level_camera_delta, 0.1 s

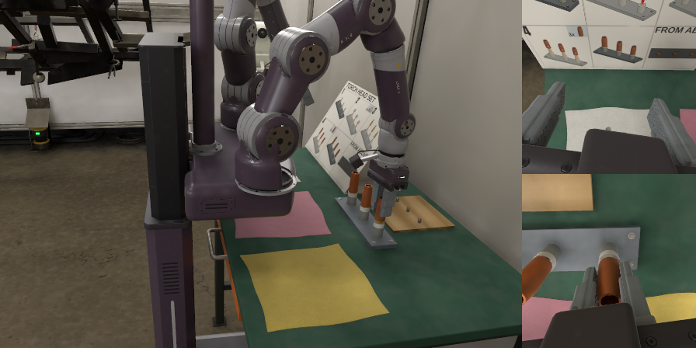R 321 504 934, 0 100 0, 36 0 -93, 25. L 165 338 1394, 46 88 11, 5 9 -99, 94. Base. Camera 1414, 2 41 91, 100 -4 0

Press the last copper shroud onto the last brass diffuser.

R500503500500500500475 L500500500
